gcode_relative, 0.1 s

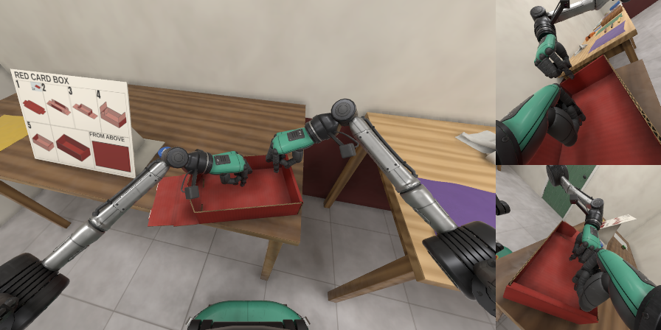R 483 -86 891, -1 17 -98, -2 98 17, 0, tips 21 44 81, 17 48 125, 6 44 74, -10 40 67, -23 38 59. L 474 12 838, 10 -34 -94, -28 89 -35, 0, tips 21 -44 80, 19 -39 121, 6 -43 74, -10 -40 66, -22 -39 60. Base. Head 0 42. Camera 133 0 1306, 66 0 -75, 0 -100 0

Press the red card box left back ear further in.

T1 G91 G1 X-0.2 Y5.3 Z-1.6 A1.1 B-0.2 C-0.2 S0.0
T2 G91 G1 X0.0 Y5.5 Z11.0 A0.7 B0.2 C1.5 S0.0
T2 M100 (index) 0.1 -1.7 0.9
